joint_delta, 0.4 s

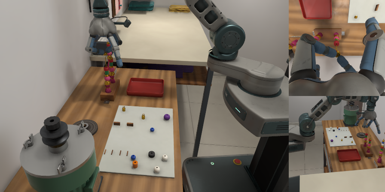R joints 46 -39 38 62 -8 81 -35, 648 -161 198, -2 2 -100, 82 58 0, 9, tips 0 -14 127, 102 0 153, 0 14 127, -102 0 153. Torso joints 521. Base. Camera 571 719 555, -8 -84 -53, -100 9 1

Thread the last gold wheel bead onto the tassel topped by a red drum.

R505492509510512482491491t500502499i500500500m500497498r500500500 B500500500
